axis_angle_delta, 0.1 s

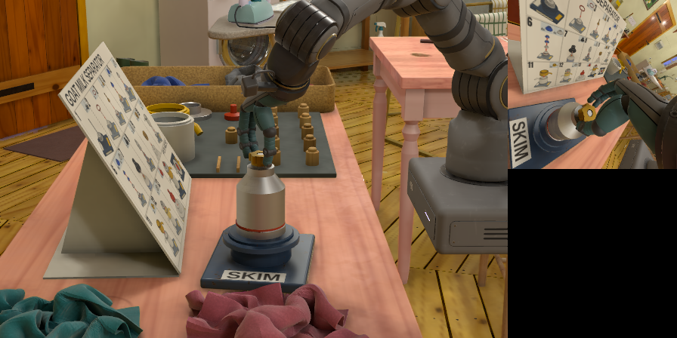R 459 276 991, 0 1 -100, 46 -89 0, 40, tips 13 13 104, 18 65 106, 3 65 105. Base. Camera 462 1432 1343, 0 -95 -31, -100 0 0

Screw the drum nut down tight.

position: -0.1 0.1 0.2; rotation: 0.00 0.00 1.00 36.5; gripper: 4.0; thumb: 0.0 0.0 0.0; index: 0.0 0.0 0.0; middle: 0.0 0.0 0.0
base: 0.0 0.0 0.0
